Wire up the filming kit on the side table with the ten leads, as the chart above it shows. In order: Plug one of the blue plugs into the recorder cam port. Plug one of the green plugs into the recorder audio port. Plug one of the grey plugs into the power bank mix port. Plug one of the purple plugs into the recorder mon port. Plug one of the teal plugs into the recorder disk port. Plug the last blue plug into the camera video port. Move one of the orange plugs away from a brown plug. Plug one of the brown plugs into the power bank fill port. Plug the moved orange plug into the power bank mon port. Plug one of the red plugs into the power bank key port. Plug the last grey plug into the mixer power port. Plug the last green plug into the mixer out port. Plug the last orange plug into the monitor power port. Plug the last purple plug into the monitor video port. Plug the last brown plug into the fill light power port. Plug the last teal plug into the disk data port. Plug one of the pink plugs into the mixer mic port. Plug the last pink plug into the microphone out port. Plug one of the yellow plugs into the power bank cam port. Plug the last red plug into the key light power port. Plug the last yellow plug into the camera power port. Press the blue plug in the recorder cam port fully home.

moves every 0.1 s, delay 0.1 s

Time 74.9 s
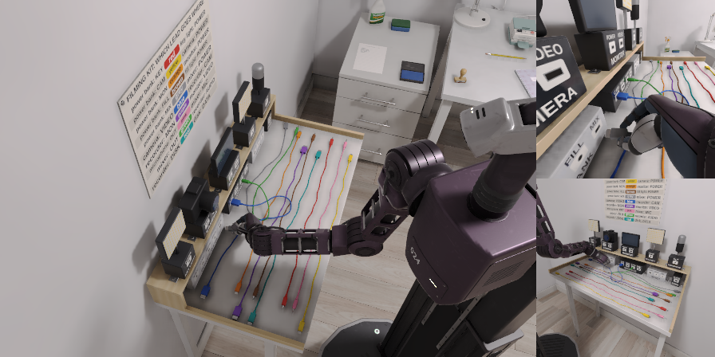C551 R475804448434573517533508594003t508530604i514553606m506537553r492536548l482534544e562754411

Rl501499501
Rl501499501
hold
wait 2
R506496497
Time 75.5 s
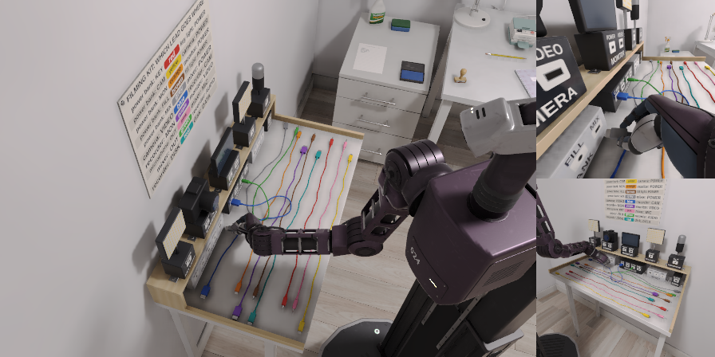C551 R475804448434573517533508594003t508530604i514553606m506537553r492536548l483533545e562754411

R511494493500498500500e516502504
R510494486500489501500e523501517
R506497482499480501500e526498531
R501500481498474501500e524495536
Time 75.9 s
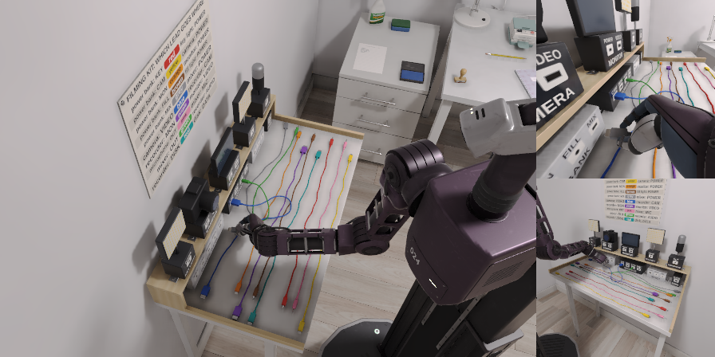C551 R478802444432573510523508597003t508530604i514553606m506537553r492536548l483533545e570755417

R498502481498470500500e519492535
R496502482499468500500e514489537
R495502483499467501500e508486540
R495502484498468501500e501483543
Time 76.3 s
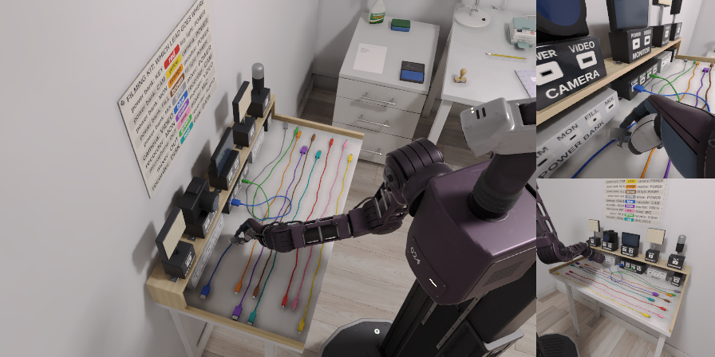C551 R478802436434573480482510598003t508530604i514553606m506537553r492536548l483532545e576751432

R495502485498468500500
R494502485498468500500
R493501484498468500500
R493501482498468499500
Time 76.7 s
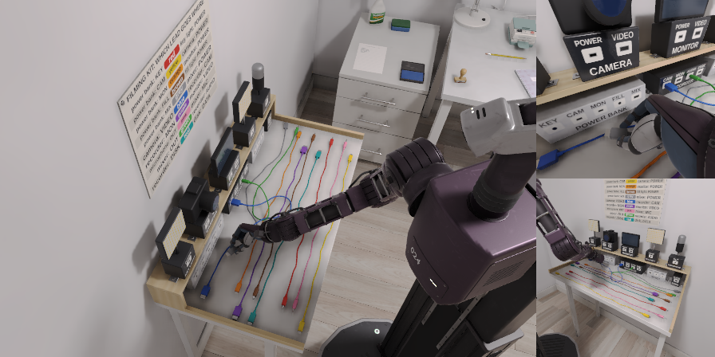C551 R476803430446571455446512584003t508530604i514553606m506537553r492536548l483532545e573745444

R493502481498469499500
R493503482499472499500
R493503484499476499500
R495504488499483499500
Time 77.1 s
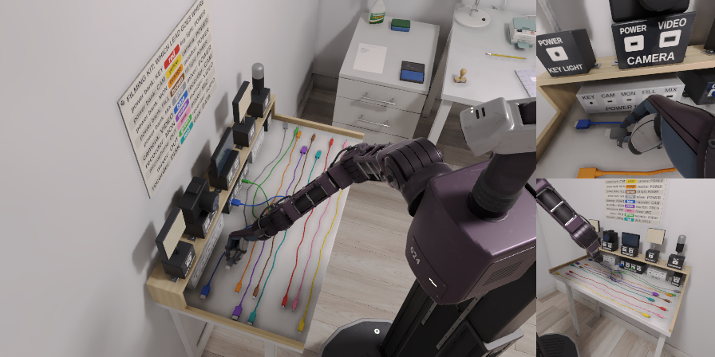C551 R474805420474570434415515550003t508530604i514553606m506537553r492536548l483532545e555732457

R497506493500491500500
R499507496500496500500
R500508499
R501509501
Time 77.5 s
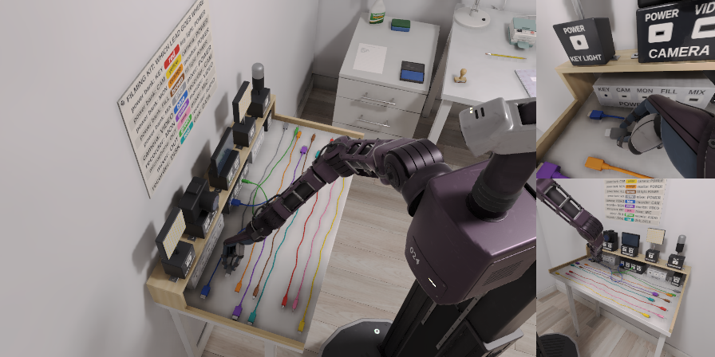C551 R474808418482570431409516539003t508530604i514553606m506537553r492536548l483532545e550731456

R501511501
R501510501
R501509500
R501506500
